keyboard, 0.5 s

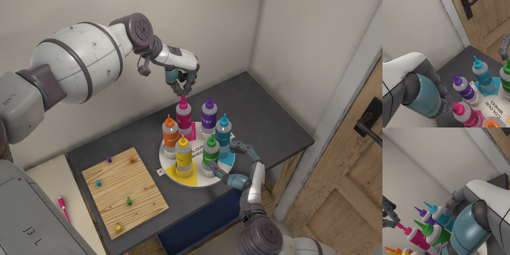R 85 795 473, -66 20 73, 74 0 67, 63, tips 21 16 153, 34 99 154, 9 99 154. L -35 714 658, 1 100 -1, -94 0 -35, 0, tips 21 -49 153, 25 -65 155, 9 -54 89. Base. Camera 1757, -1 81 59, 100 1 0

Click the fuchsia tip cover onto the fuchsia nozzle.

L> a1 f14 thumb 1 -7 -3 index 2 8 -3 middle 0 0 -6
